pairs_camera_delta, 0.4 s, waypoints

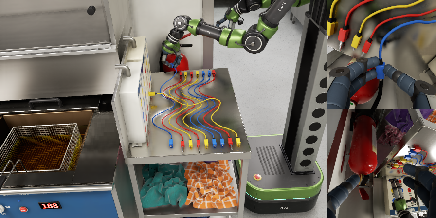R 304 -407 1720, -55 80 24, 42 52 -75, 71, tips 0 -45 145, 12 44 147, -12 44 147. L 45 -229 1633, 9 66 74, -92 34 -19, 6, tips 0 11 144, 12 -12 146, -12 -13 146. Base. Camera 878, -9 -80 -60

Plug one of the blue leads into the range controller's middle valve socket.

R: position x=+0 y=+0 z=+0 grip=+1 index index_x=+0 index_y=+0 index_z=+0 middle middle_x=+0 middle_y=+0 middle_z=+0 | L: position x=-12 y=+2 z=-43 rotation rx=-1.4 ry=-24.6 rz=-22.7 grip=-6 thumb thumb_x=+0 thumb_y=-25 thumb_z=-14 index index_x=+0 index_y=+22 index_z=-10 middle middle_x=+0 middle_y=+22 middle_z=-10 | base forward=+0 left=+0 turn_left=+0.0
